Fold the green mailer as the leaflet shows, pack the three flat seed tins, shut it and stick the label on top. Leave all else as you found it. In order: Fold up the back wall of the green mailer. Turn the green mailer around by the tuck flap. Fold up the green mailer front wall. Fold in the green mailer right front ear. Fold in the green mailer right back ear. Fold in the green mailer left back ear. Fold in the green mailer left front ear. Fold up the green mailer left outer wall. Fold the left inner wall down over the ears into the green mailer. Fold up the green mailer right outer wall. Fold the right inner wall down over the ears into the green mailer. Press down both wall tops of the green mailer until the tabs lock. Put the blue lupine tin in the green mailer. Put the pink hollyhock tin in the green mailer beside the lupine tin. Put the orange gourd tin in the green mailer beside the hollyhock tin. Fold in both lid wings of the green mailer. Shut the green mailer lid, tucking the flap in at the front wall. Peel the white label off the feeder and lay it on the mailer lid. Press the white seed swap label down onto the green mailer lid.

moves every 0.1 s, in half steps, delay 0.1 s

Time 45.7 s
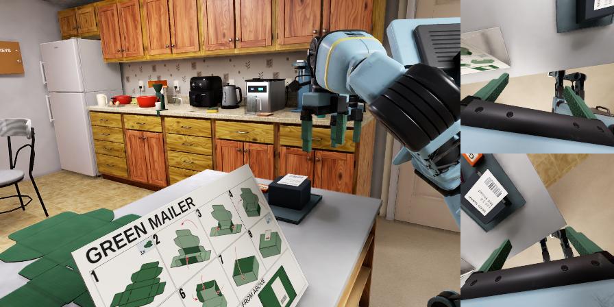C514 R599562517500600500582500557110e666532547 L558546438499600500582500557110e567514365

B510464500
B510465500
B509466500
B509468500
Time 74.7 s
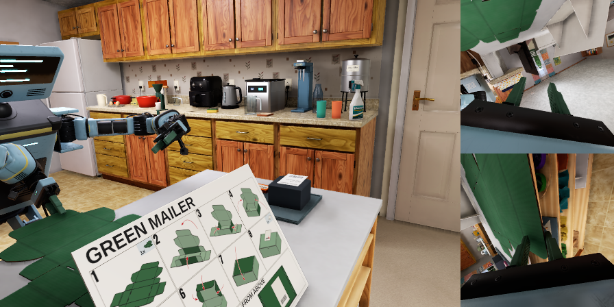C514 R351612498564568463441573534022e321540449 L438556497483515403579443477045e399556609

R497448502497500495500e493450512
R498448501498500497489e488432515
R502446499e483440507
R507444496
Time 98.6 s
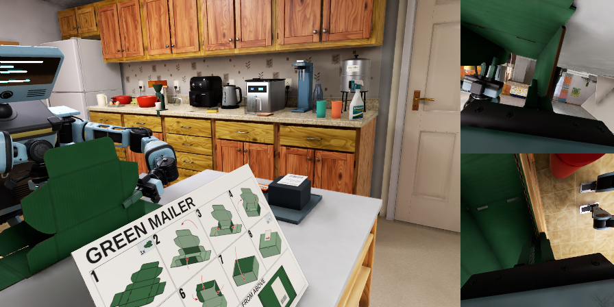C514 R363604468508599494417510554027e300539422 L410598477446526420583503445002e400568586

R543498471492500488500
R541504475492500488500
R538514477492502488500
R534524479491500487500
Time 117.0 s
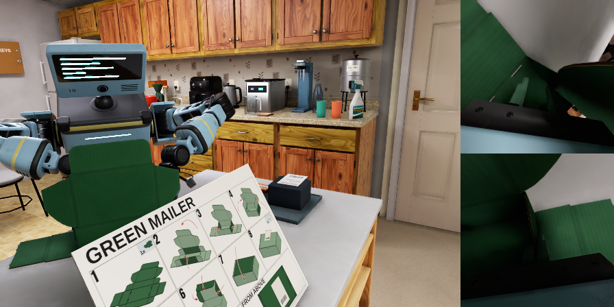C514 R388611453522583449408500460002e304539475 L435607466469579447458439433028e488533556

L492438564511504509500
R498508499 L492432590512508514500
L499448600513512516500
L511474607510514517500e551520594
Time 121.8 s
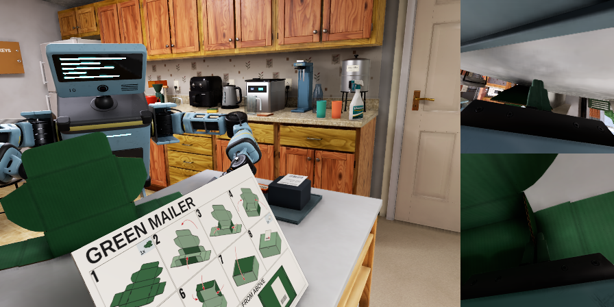C514 R371611448536581454410517460002e279543479 L463612492424557468539500408000e504555582

L403496458
L410492461496500498500
R500508496493500506500 L434468472484506497500e492486479
R502510496489500515500 L456448481468514493500e498484495
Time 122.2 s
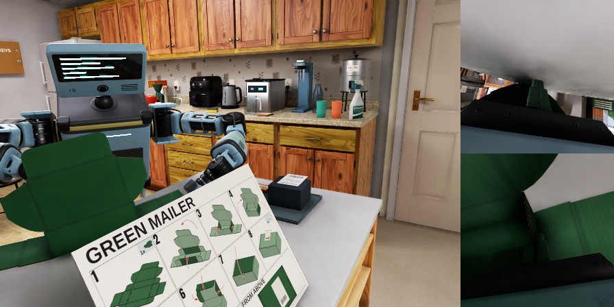C514 R371611448534582454410515460002e280542479 L444609484424556467537495407000e501554574

R503512497487500520500 L458454482449528478500e498490495
R502512496487502520500 L449470476431540464500e495496487
R500512496490502513500e529490493 L445478476426546455500
Re512496497 L449478478428546450500
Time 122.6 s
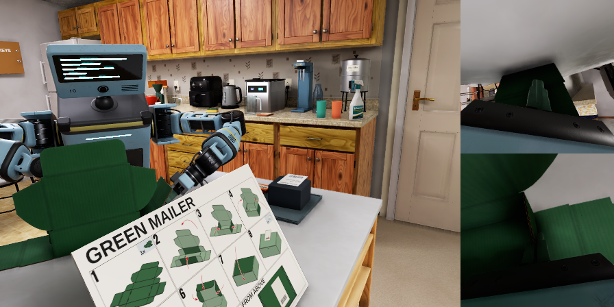C514 R372611448525582449409501458002e286540477 L435601480428556460506447415000e500552572

L458468482429546448500
L466462488431546447535
L483466493435544448500
L493474495441542451539
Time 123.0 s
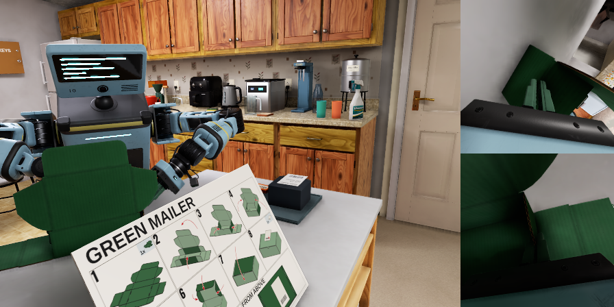C514 R372611448524583449409501459002e287539477 L428594477435560453456420459021e499548569

L484482487455536457500
L466486477467528464530
L461502475483516469500e469460456
L464518478496506470511
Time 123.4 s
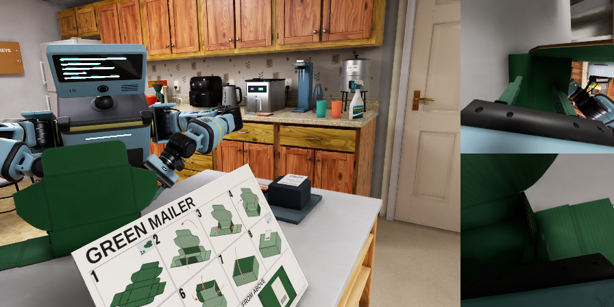C514 R372611448524583449409501459002e286539477 L423592473443565450429430492065e496543564

L470526485508496466500
L475530492519486460493
L486532498523480456500
L490532502522480455489
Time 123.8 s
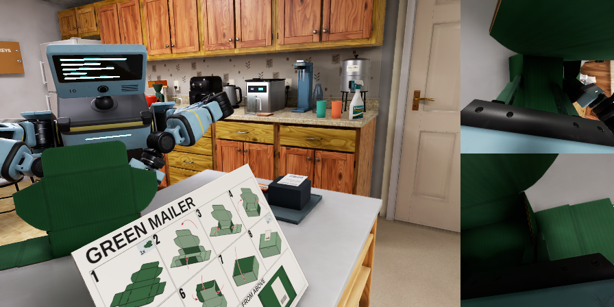C514 R372611448524583449409501459002e286539477 L419596471464580453414451484063e487532556

L496534505519482460500
R503512497 L497536507519484467490
L501538509518486473500e449492463
L501546509517488475496e457512462
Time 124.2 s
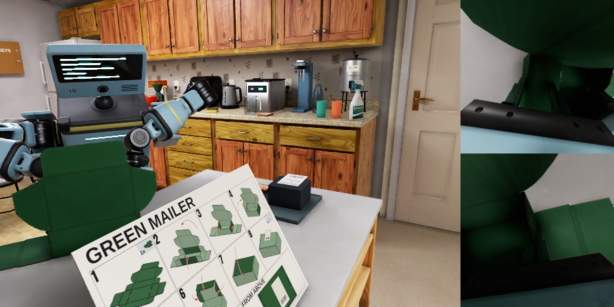C514 R372611448525582449409501458002e286539478 L420601473499592461407485467045e469520545

L501558507517488475500e451520457
L500564504515488474490e444524454
L505548504512490483492
L504530506505496498467
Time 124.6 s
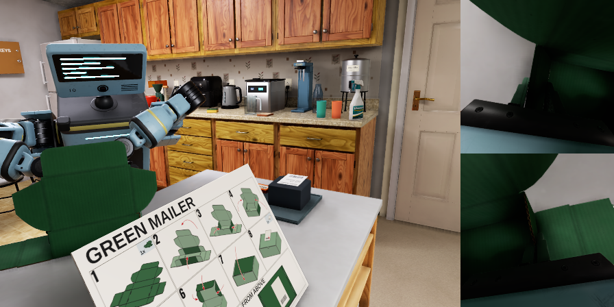C514 R372611448525582448409501459002e286539477 L421609474519593469409505460035e460522538

L509516504501502509500
L507508505497504516500
L499506502495506517500
L495504502496506515500
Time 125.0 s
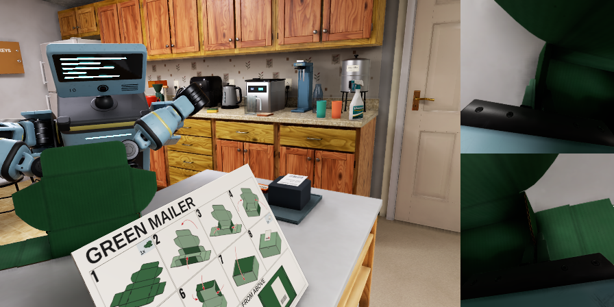C514 R372611448524582448409501459002e286539477 L424610475514594468408500460009e465523540

L493506501498504510500
L491506501501502503500
L491506501501502503500
hold
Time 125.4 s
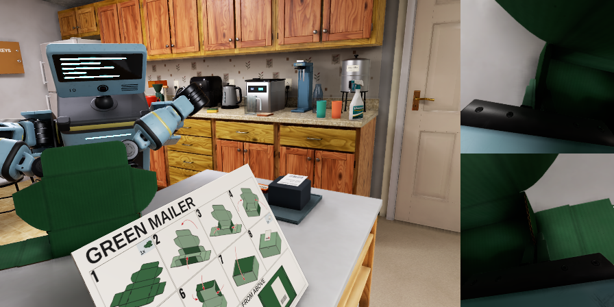C514 R372611448524582448409501459002e286539477 L424610475516594468409502460008e464523540

hold
R502514496499500502526
hold
hold
hold
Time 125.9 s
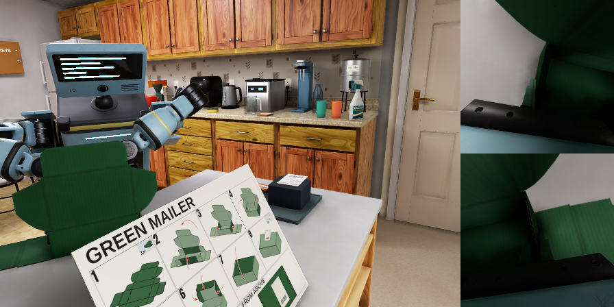C514 R372611448524582449409501458018e286539477 L424610475516594468409502459008e464523539

R499504497
R491474511
R485436526
R481410533498500499500
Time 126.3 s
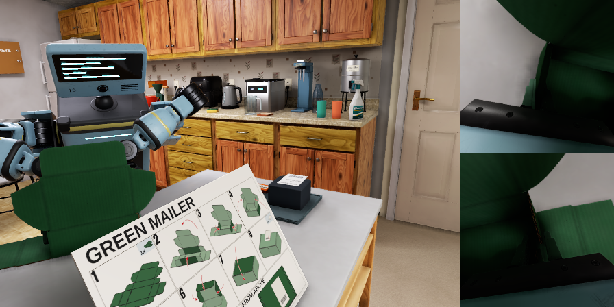C514 R370607450523582448409500459028e284536479 L423610474515594468408501461008e464523540

R478414532502500496472
R467440510520508484500
R454468487538518473500
R447480475546522468500
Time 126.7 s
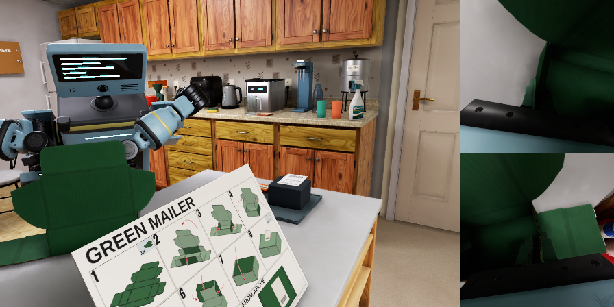C514 R366592455527584452408507461011e275532483 L423610475514594468408500461008e464523540

R452484475549524467500
R467496480549530473500e464518519
R482510486549532482500e489512504
R491516490549534486500e504510495
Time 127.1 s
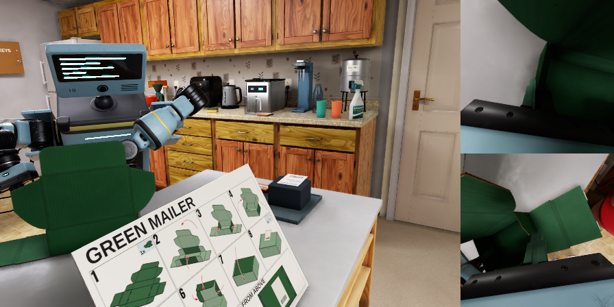C514 R355589450541589480409540492000e262538489 L422610475514594468408501461008e464523540

R493520491550534489500
R493520491550534489500
R493518491551536487500 L506506502
R495516491551536487500 L527506509499500506500e539518517
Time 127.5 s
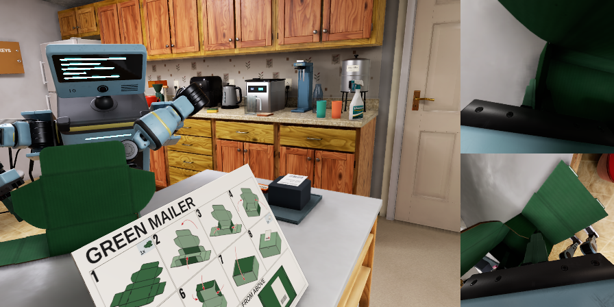C514 R354593448547588503416544531000e263542487 L423610475514594468408500461008e464523540

R496516489550534489500 L551506518498500510500e569526536
R498516488550534489500 L566506519496500514500e574520547
R496514489550534489500 L566504519496500514500
R494514489549536488500 L565504521497498512500
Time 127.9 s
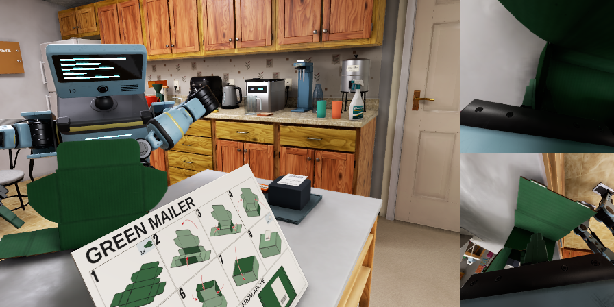C514 R353596446558578522433532567000e265547486 L433610478507593465407493463008e479527549

R495514487549536486500 L564504523497498512500
R497514486551534487500 L565502521497500512500
R499520487546532489500 L559502519497502512500
R503552493529520493500e509526495 L537502511
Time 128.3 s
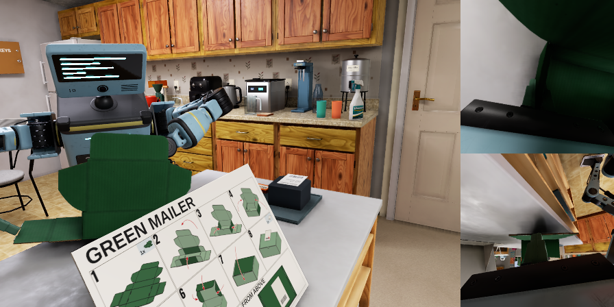C514 R352599443572562532455507589000e266553485 L446610482499592462408484464008e491530561

R506582501 L513502506
R506564502
hold
R500500500
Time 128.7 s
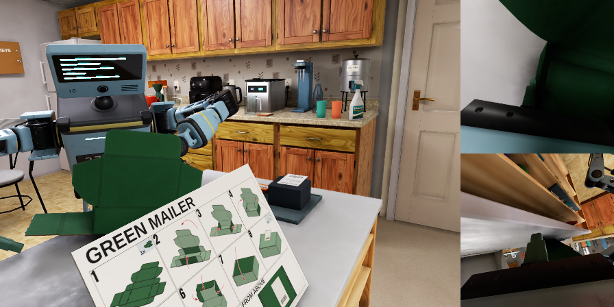C514 R353612442576557532461500592000e268558484 L449610483497592461408482465008e492531563

hold
R504500502
R525500513
R549498528500502500500
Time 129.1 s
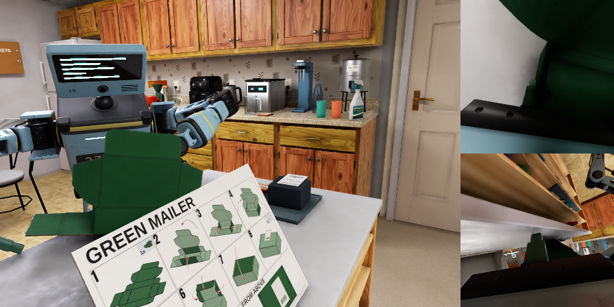C514 R354612443575557532461500592000e268558483 L449610483497592461408482464008e492531563

R560498532
R560498532500502500500
R560498532500504500500e517488492
R558492531496502498500
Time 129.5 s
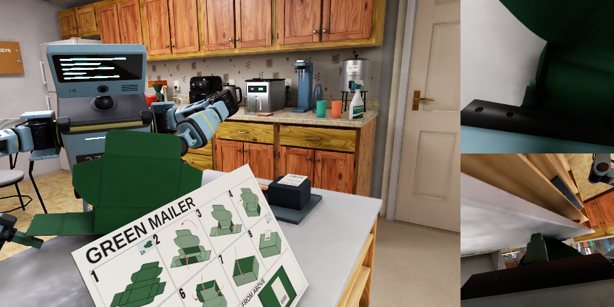C514 R367611450576557531462500593000e271557482 L449610483497592461408482464008e492530563

R546470524487494490500 L496502498504500491500e491502485
R537450516473486482500 L494502499508500482500e481502472
R545454517447472477500 L486502496510498481500
R555470519423460476500 L491502496509498484500
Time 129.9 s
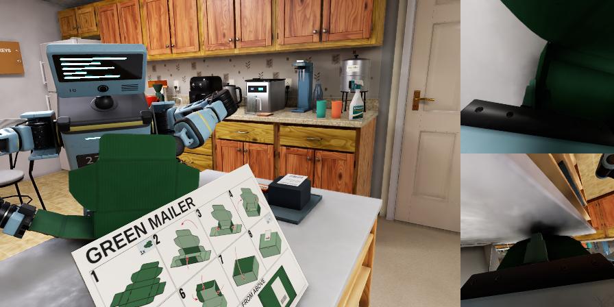C514 R376604454579555528457516589000e272555482 L449610483507593465407493464008e488530558

R558482523414454478500 L493502497506498492500
R551482522412452482500e519492491
R542470518413452485500e513482495
R531462513415452485535e508480497
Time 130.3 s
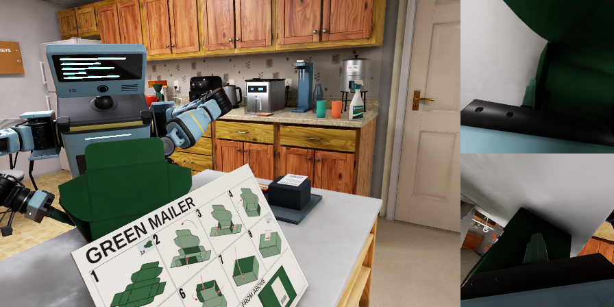C514 R387599459579558519440568542000e275554480 L448610483513594467407500464008e486529556

R515464504416454488500
R506476502423458493540
R521478502436464497540
R539486506452472501540
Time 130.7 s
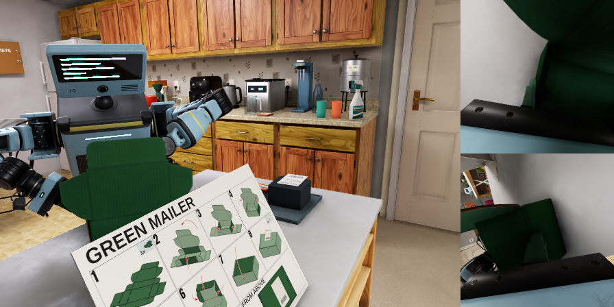C514 R391593460579561509442578476000e276551480 L448610483511594467407499464008e486529556

R544502508466482509540
R546512513476492516540e557460483
R538526514483504530540
R523532512485514539522
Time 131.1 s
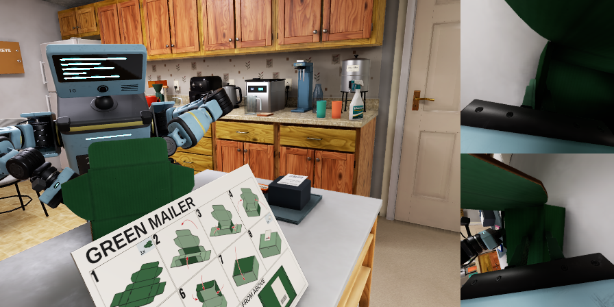C514 R399593461571570501439563451048e287542477 L449610483514594468407501463008e486529556

R515536511485518546500
R505536509484520548489 L494502499
R498536506486518542500
R495534507490514535490e571466507
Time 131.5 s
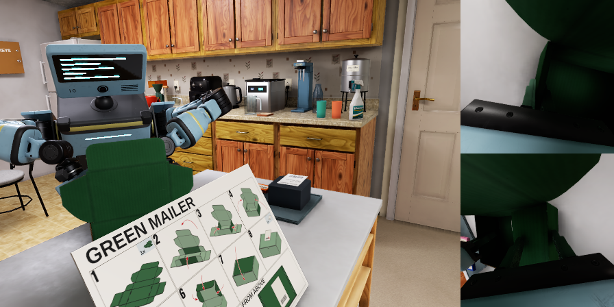C514 R400598463543588481417531454054e304529477 L449610483514594467407501464008e486529556

R492536503491512531500
R493540506492512529497
R494554504492514529500
R497562503492512529490
